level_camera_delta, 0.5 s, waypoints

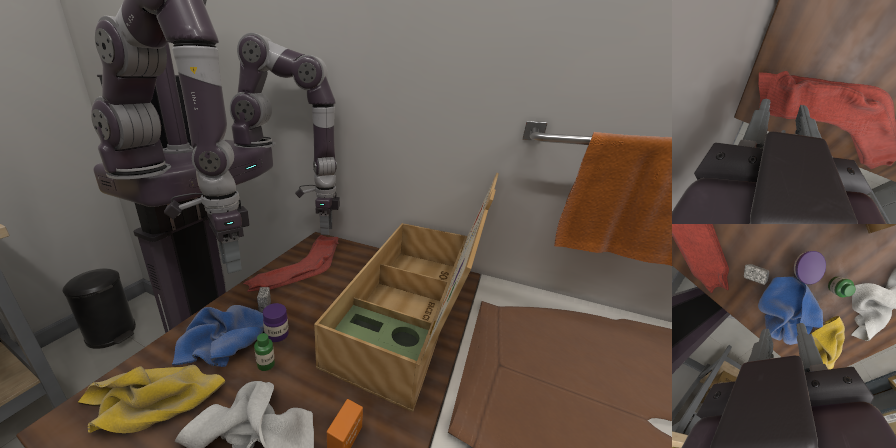R -227 351 590, 1 100 -1, 51 -1 -86, 36. L -36 471 1013, 1 100 0, -20 0 -98, 39. Base. Camera 532, 0 41 91, 100 1 0

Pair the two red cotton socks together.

R466493424500518500500 L499522501500499500500 B500500500
